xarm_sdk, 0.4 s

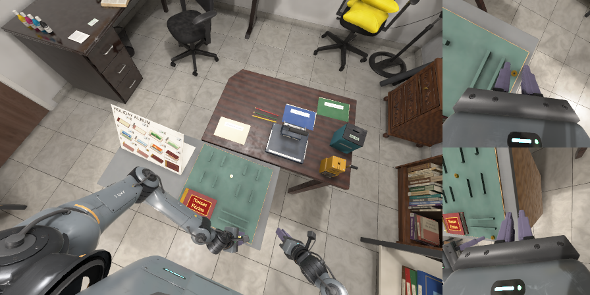R 230 -272 103, 37 36 -86, 5 -93 -37, 14. L 141 -109 66, 15 -52 -84, -96 -27 0, 26. Base. Camera 212 20 979, 34 13 -93, 35 -94 0
right.set_servo_cartesian([230.4, -271.9, 102.8, -156.8, -21.4, -6.0])
right.set_gripper_position(124)
left.set_servo_cartesian([140.6, -109.3, 66.1, -179.9, -32.7, -74.4])
left.set_gripper_position(234)
base.move(0.0, 0.0, 0.0)

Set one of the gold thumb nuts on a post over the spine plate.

right.set_servo_cartesian([230.4, -272.2, 102.9, -156.7, -21.3, -6.0])
left.set_servo_cartesian([140.4, -108.6, 54.3, -180.0, -32.7, -74.3])
base.move(0.0, 0.1, 0.0)
